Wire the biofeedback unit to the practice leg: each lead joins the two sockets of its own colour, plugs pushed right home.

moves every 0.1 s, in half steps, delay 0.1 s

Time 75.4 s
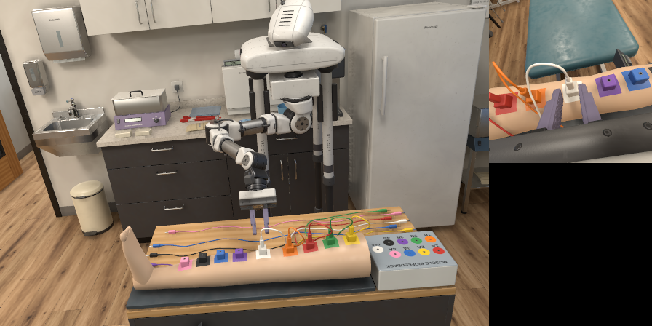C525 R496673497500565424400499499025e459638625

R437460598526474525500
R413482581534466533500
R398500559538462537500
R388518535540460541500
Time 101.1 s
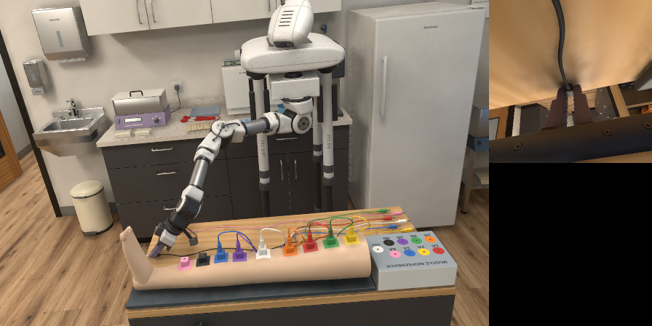C525 R398712534433575499501500400011e464638615

R502456499488510490500
R506428495482518482500
R516416488476526474500
R532418478469532468500
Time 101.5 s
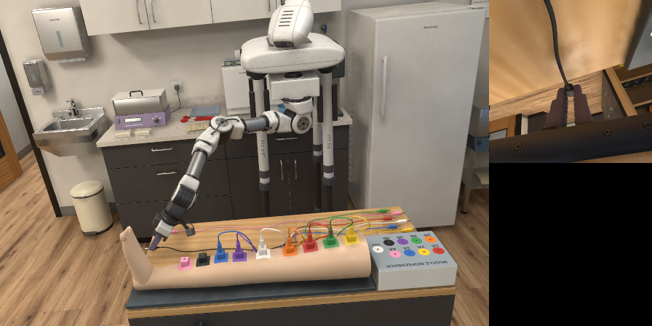C525 R400702533440580498491491401011e464634617

R548430470465536464500
R559444462464536462500
R562452459463536460500
R564458458463538460500
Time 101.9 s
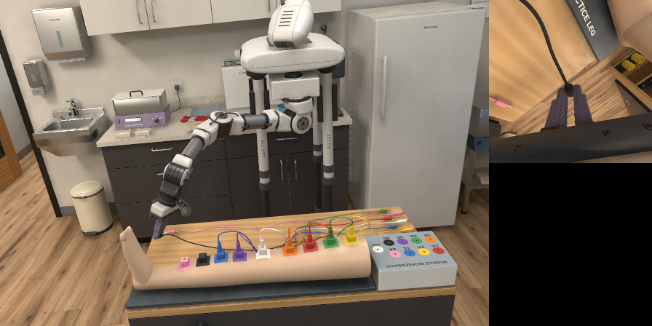C525 R410689527461591488463473411011e464629618

R563458460464538462500
R565458459464536462500
R563456460462536463500
R565458459461538461500
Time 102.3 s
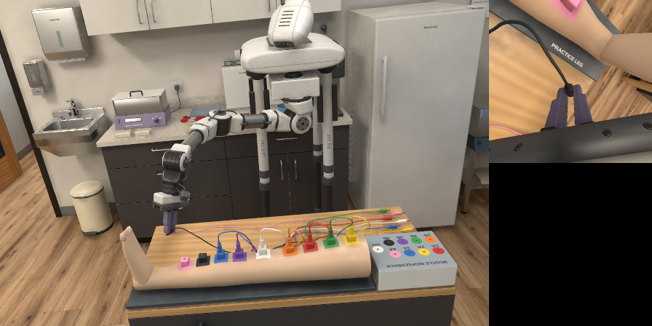C525 R421681519478594473437466431011e463628621

R563458460463538460500
R564458458463536460500
R564458458464536462500
R564460458464536462500
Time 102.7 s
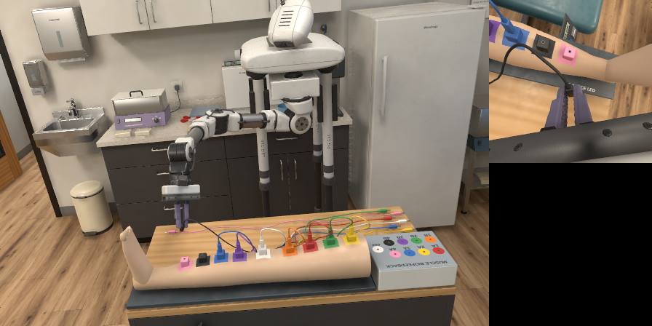C525 R436672509495586449411473463011e460628627

R562464454464536462500
R552480443465534464500
R538498432470530470500
R522524436479520479500
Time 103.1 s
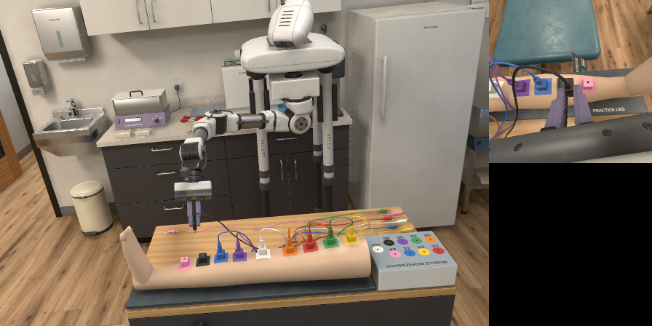C525 R447666501500573431401489489011e458631631

R509538449488512488500
R499540471495506494500
R498532487
R499520498
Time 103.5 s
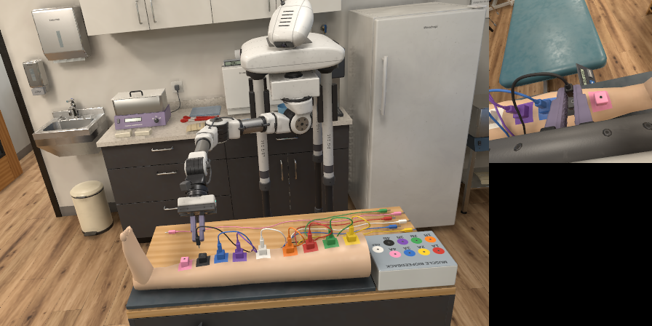C525 R450673490500565424400500500011e460637625

hold
hold
hold
R504506503498500501500
R509512505
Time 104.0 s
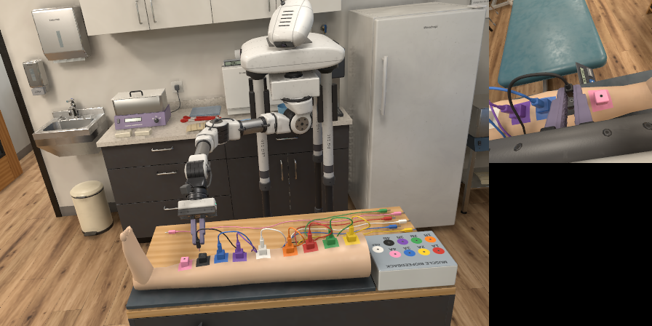C525 R450675490500565424400500500011e460638625

R507516505497500499500
R504518503
R498522501500500500500
R499524498
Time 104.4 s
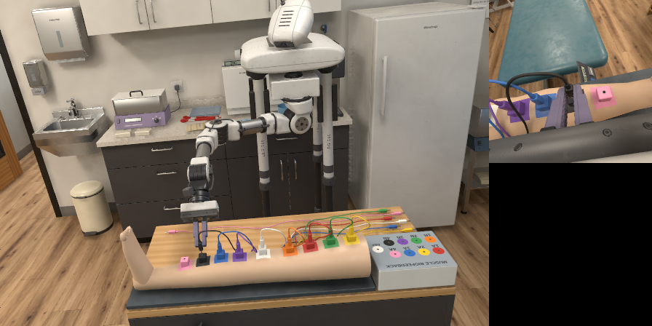C525 R451677491500564423400500500011e459639626

R499516498
hold
hold
R499518498504500500500
R499530498
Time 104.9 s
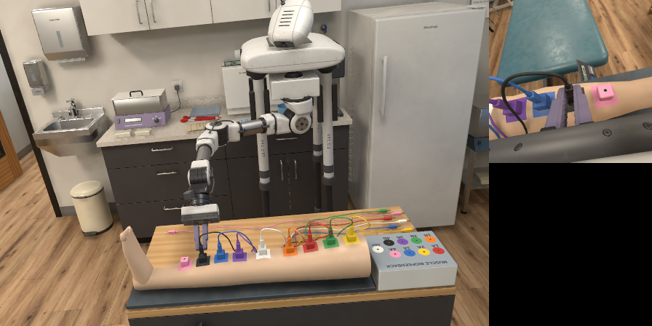C525 R451680490500564423400500499011e459641626

R498538496507500501500
R500542496
hold
R498538496
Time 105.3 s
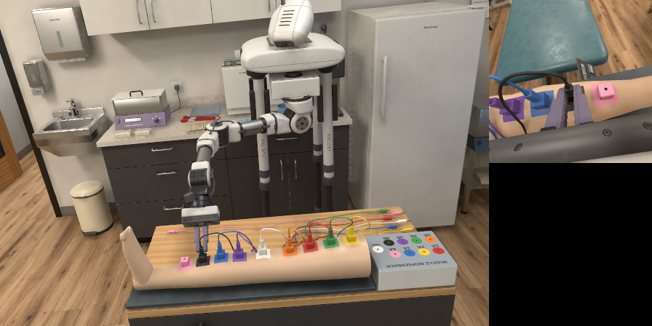C525 R451682490500564423400499499011e459642625

R499524498505502497500
R498510501502502499500
R498502501
R498496501499500498500
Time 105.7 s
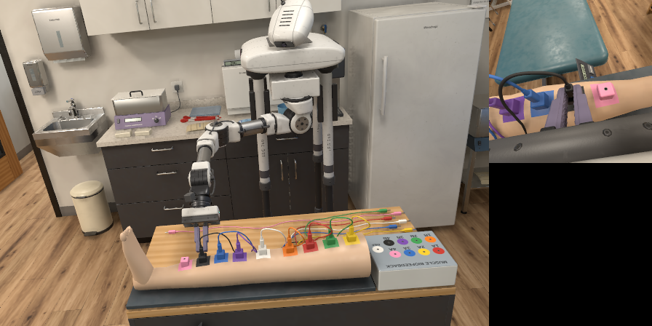C525 R451682490500564423400499499011e459641626

R498494501
hold
hold
R499496503500500500514
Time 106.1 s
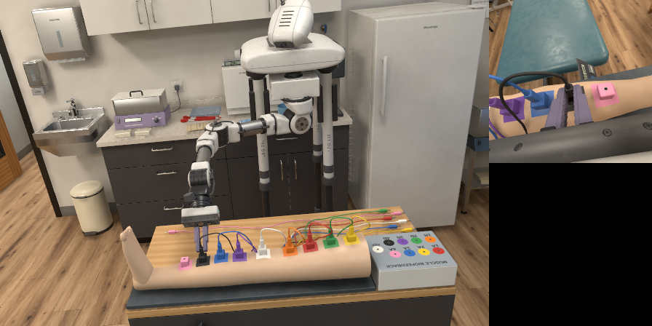C525 R451682490500564423400500499011e459642626

R499498503
hold
hold
R500502500
R501500502
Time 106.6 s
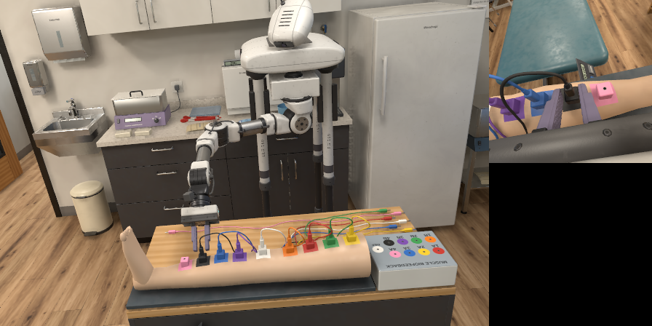C525 R451681491500564423400500499025e459641626

R501486515
R501468535
R507450559502502499500
R516442579506506495500
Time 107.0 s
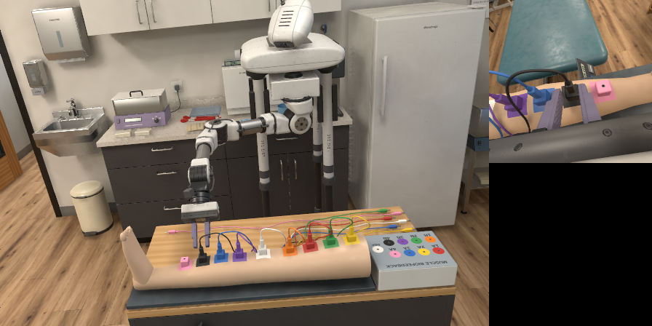C525 R451679494500564423400500500025e458639630

R537446593515514486500
R563458601525520479500
R588474593530522474500
R607486577532524473500
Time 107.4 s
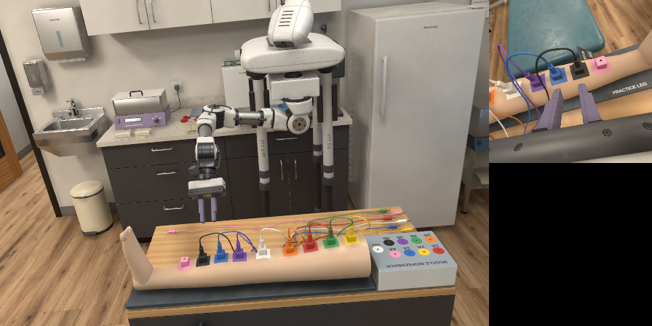C525 R458668512499571429401508509025e456626644

R620498559532524473500e514452497
R627504547530522474500e510478480
R629510537528522475500e509490464
R630512530528522475500e508504452
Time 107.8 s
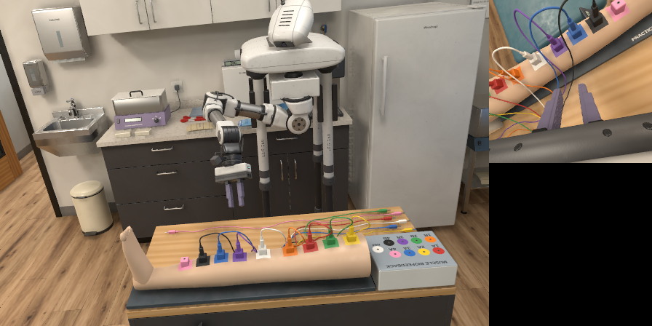C525 R478666524502582443406520526025e459616646

R631512527527520478500e510504444
R631514527527520478500e517492443
R631512527525520479500e519494439
R629512528524520477500e517516434
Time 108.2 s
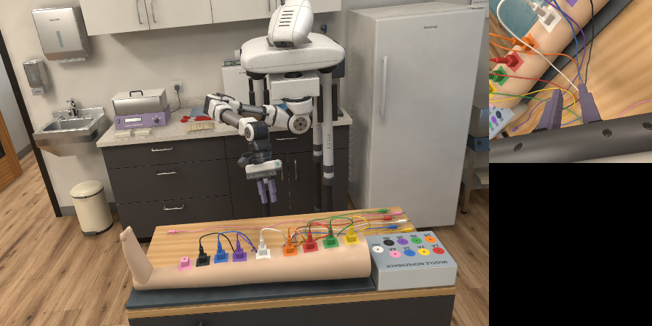C525 R508669531509591460417529547025e461615635

R629512528526520476500e519518430
R629512528527520478500e527506431
R629512528525520479500
R629512528525520479500
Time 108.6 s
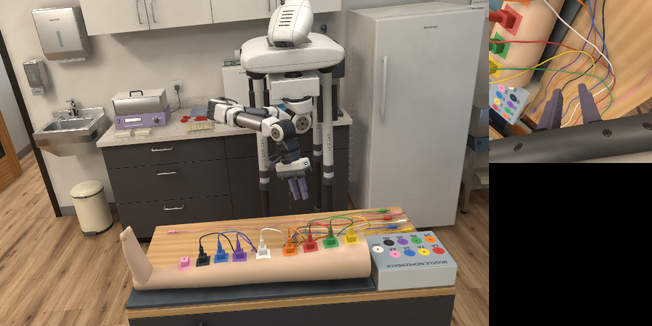C525 R535672536519595474430532564025e466616622

R629512526524522477500
R629512526524522477500
R628512529527520478500
R629510528527520478500
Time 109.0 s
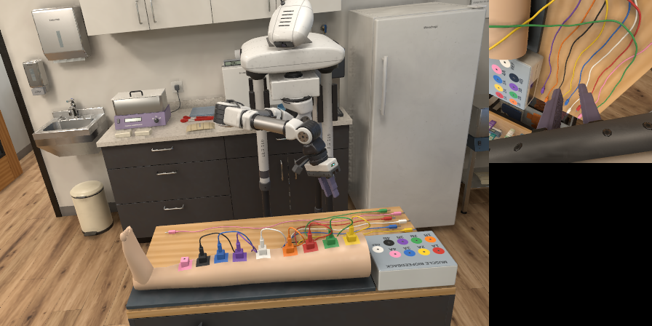C525 R561674542531594486446529579025e474616608

R629510526524520477500
R629512526524522477500e549522441
R627512527524522477500e552528441
R624510526523520480500
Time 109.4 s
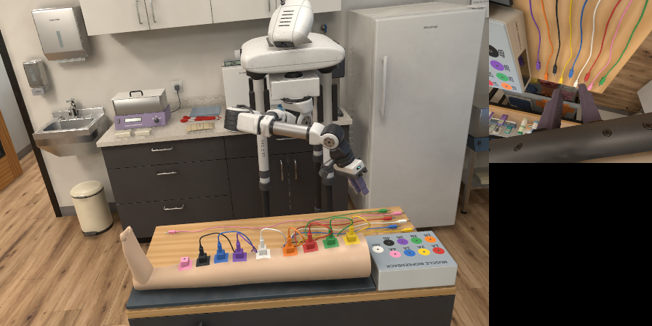C525 R588677547544590497463521590025e484619595

R613514522522518481500
R604520521520518481500e554510460
R587536518518516482500
R571552514517514485500
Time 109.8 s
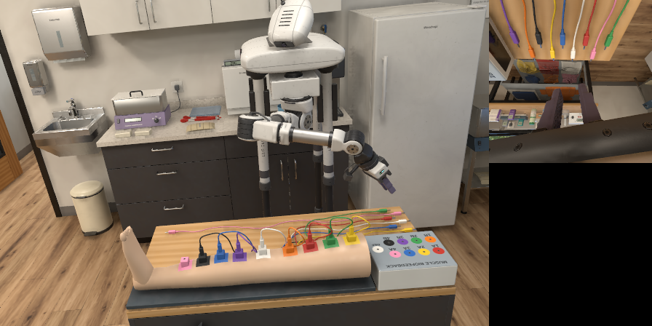C525 R612680552557582504478510597025e496623584

R546572508514512487500
R527582505509510491500
R512584503505506493500
R504576500505504496500
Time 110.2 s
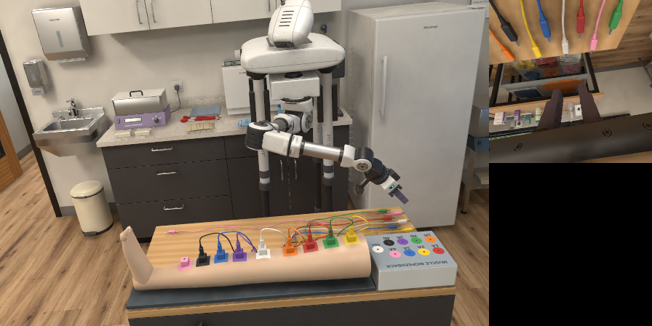C525 R623694554564576507487502599025e501630579

R500560500
R499540498502502499500
R500520500
hold
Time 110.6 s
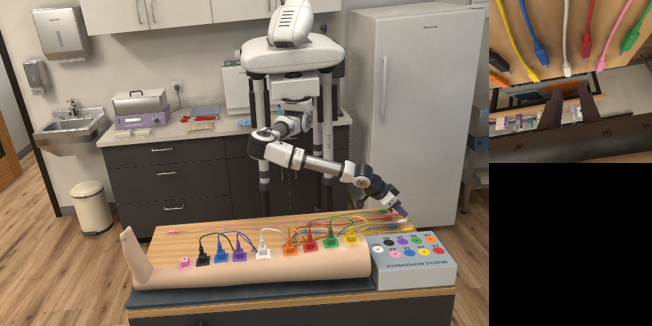C525 R624706555566575507489500599025e502638578

hold
hold
R498512501
R499524503
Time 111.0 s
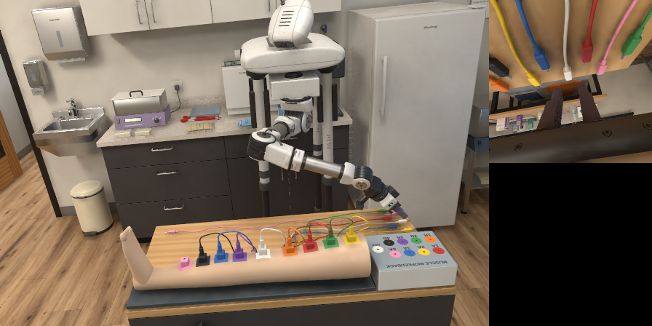C525 R624707555566575507489500599025e502638578

R499528503
R500524500
R500520500e496516500
R500516500
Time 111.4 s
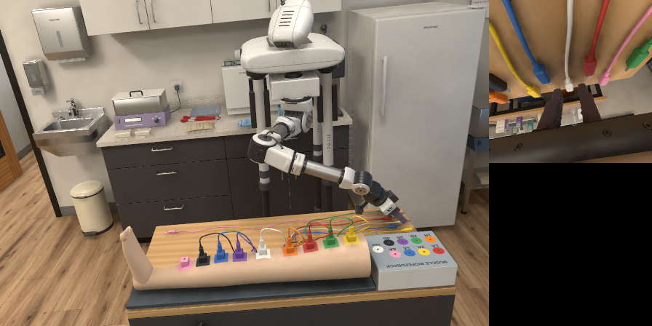C525 R624713555566575507489500599025e503640577

R500510500
hold
hold
R500500500500502500475
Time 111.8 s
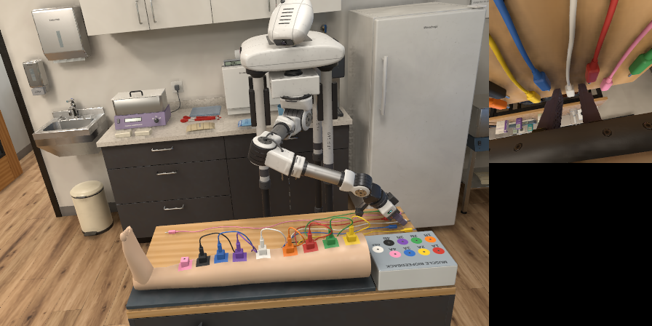C525 R624715555566575507489500599025e503642577

hold
hold
hold
hold
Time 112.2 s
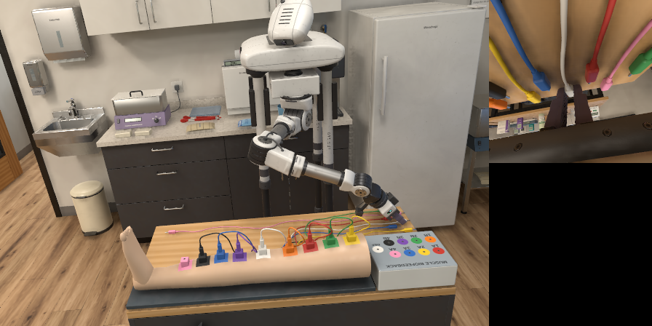C525 R624715555566575507490500600011e503642577

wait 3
R498478501496496502500
R497454499492492506500
R496426497484486512500
R494410492480482519500
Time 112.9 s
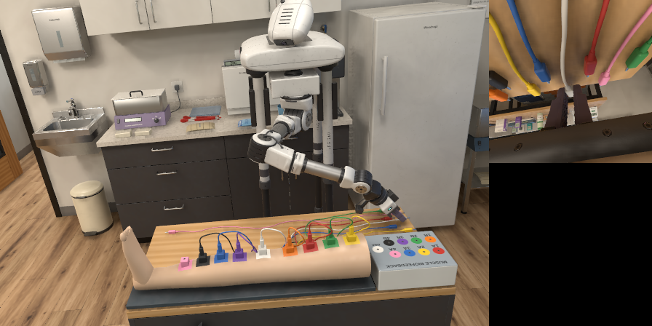C525 R623710555565576506488502599011e503638577

R479410475473474527500
R465422455465466533500
R455442440459464535500
R450460433459464535500
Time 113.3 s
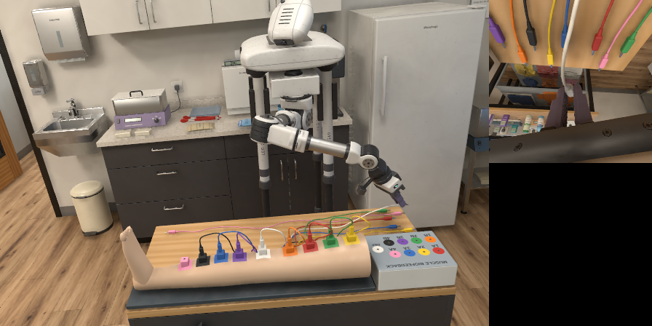C525 R619693550550587501469517593011e507621578

R446470431459464535500e512468505
R443472430458462536500e505490502
R443474430458464536500e497506499
R445474429458464536500e495510498
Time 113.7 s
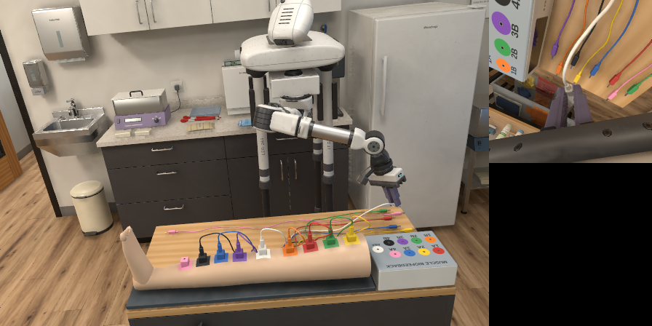C525 R610686538531594487444529577011e510613579

R445472429459464535500e494504501
R445470429459464535500e493500504
R445470429458464536500e486500507
R445472429457464534500e482498509
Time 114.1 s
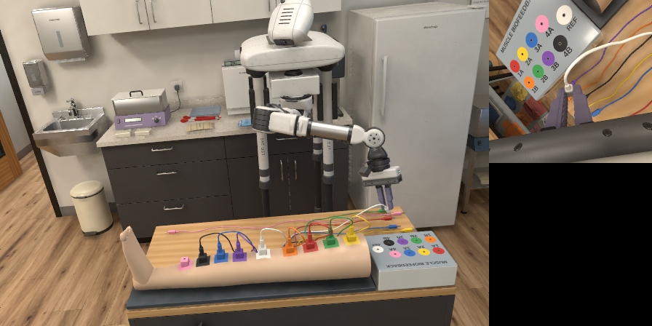C525 R597679521510592462416528546011e508615580

R445474429457464534500e476506510
R447480428459464534500e474506511
R458502427464468531500
R470526430468474527500
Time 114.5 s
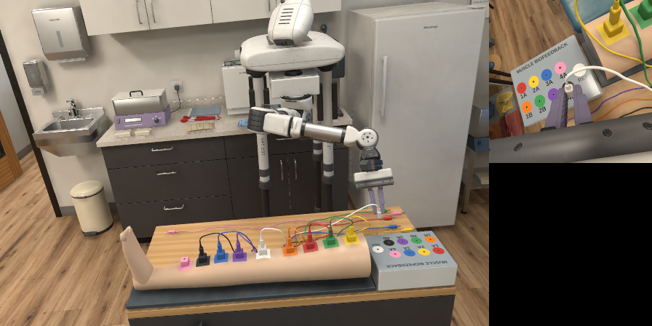C525 R587674509502581441403517519011e504615582

R484546445477482518500
R494556465487490511500
R500550482
R501538493
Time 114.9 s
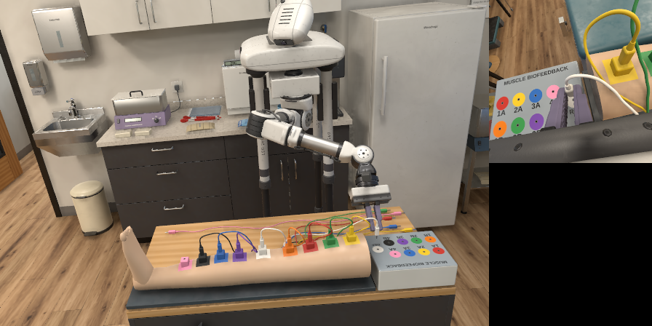C525 R582681495500568426400501500011e504620580

R500520500
hold
hold
hold
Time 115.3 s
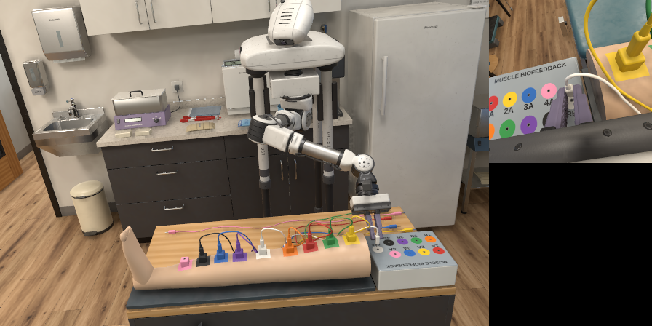C525 R582686495500567426400500500011e504623579

R506504504
R510510506498500501500
R507516505
R501516502
R500520500
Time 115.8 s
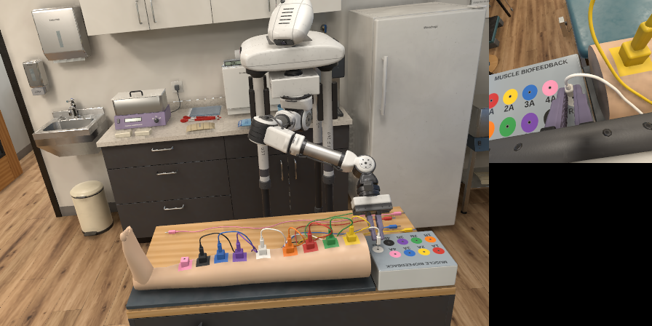C525 R583688495500567425400500500011e505624578

R500522500
R500518500
R499512498502500499500
hold
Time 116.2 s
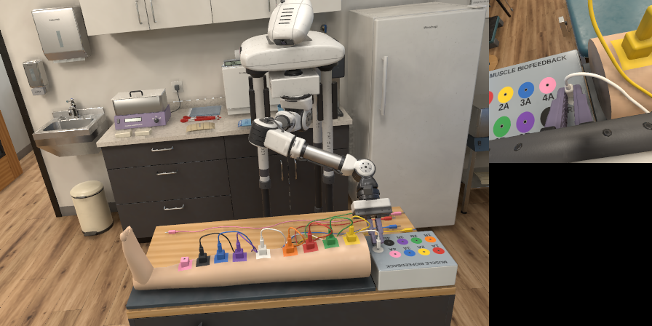C525 R583691495500566425400500500011e505626578

hold
R499520498503500501500
R500532496505500502500
R500542496507500501500
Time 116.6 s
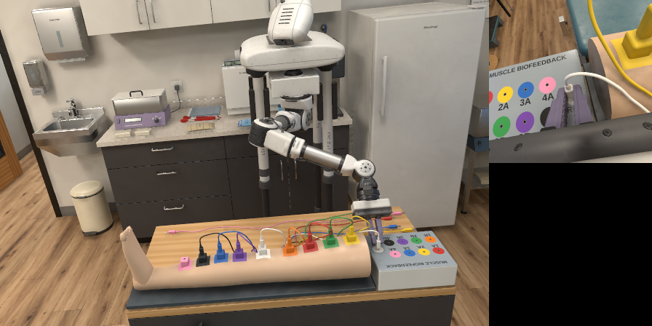C525 R583691495500567425400500500011e505627578

R499542494
R499544494508500498500
R499542494
R498528496506500499500
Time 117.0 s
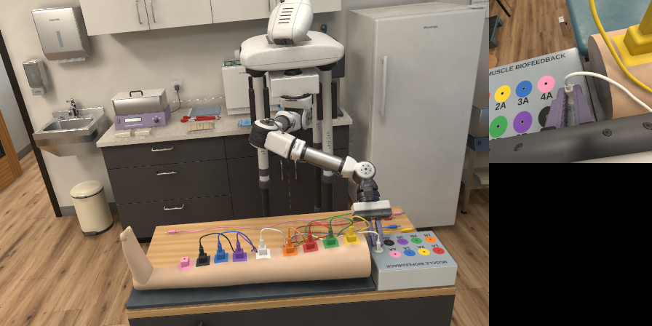C525 R583692495500566425400500500011e505628577

R499512498504500500500
R500504500502500499500
R500500500
R500498500
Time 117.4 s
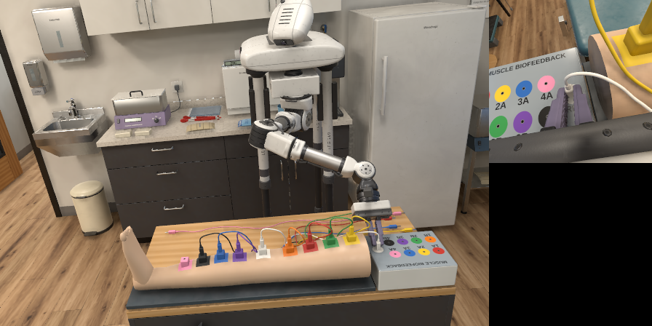C525 R583692495500566425400500500011e505628578

hold
hold
R500500500500500500514
hold
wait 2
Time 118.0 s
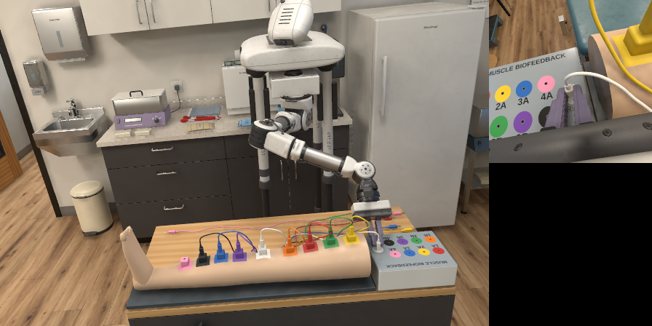C525 R583692495500567425400500500011e505628578

hold
R499498503
R499486516
R500468536502502499500
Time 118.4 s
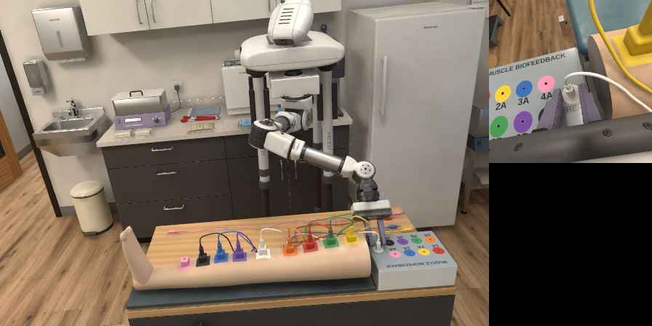C525 R583692496500567425400500500025e505628578

R503450556507508492500
R505440569516516483500
R508450567529528473500
R513462558539536465500
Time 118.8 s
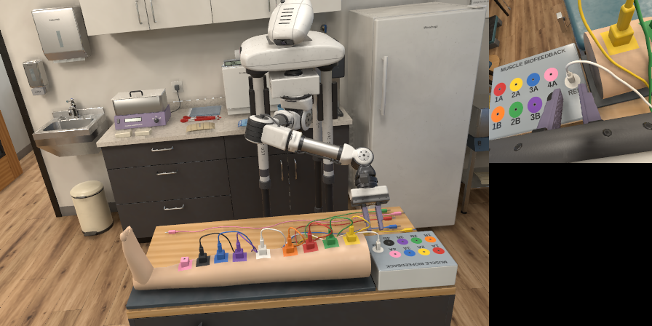C525 R583685504500569428400504504025e501622581

R515474548541540462500e498502501
R515478544541540460500
R514478542541540460500
R514478542542540459500
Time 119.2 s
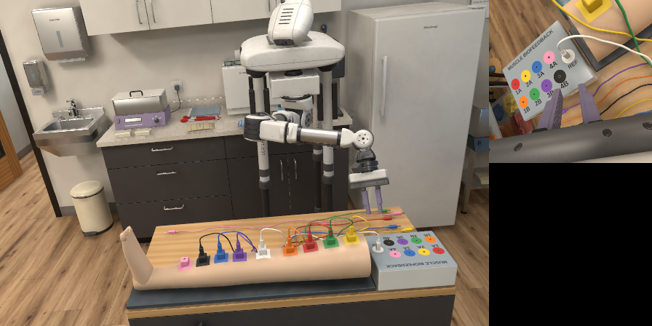C525 R586677517505586450410526536025e500622582

R516480541543540461500
R519484540541538462500
R525486537541538460500
R528490535541540460500
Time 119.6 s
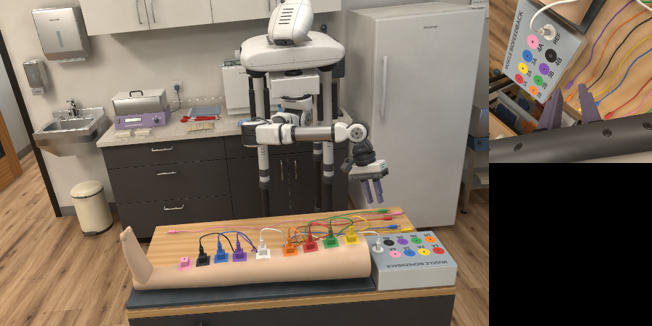C525 R590673525520594473434533567025e497628582

R534496533541540460500
R543506528541538460500
R560524522541538460500
R574542515540538463500
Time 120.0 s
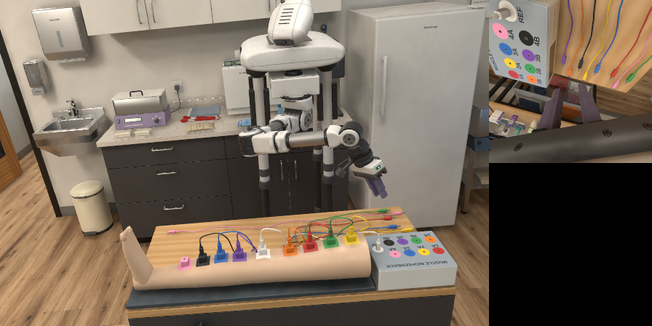C525 R597672532542590491466525590025e495637582

R571564510533532468500
R556578506525526474500
R535588503518518482500
R521592501512512488500e503574512
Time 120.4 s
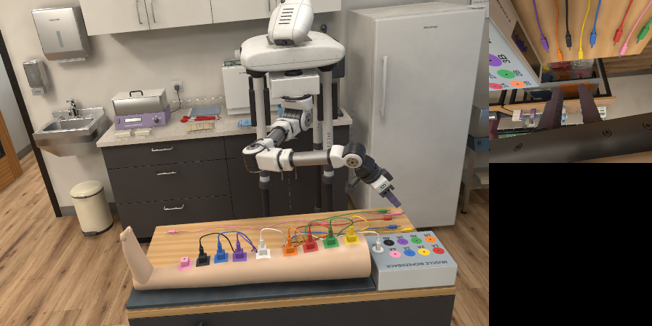C525 R610684534561579499492507599025e497652581

R508588498507506492500
R502580499505504496500
R500562500503504496500
R500542500
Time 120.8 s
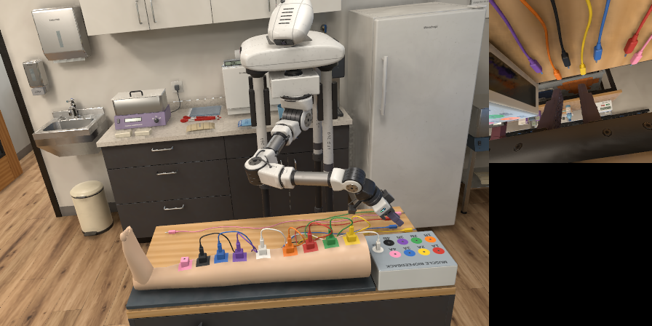C525 R613702534566575501498501600025e498665583

R500520500
R498508501
hold
hold
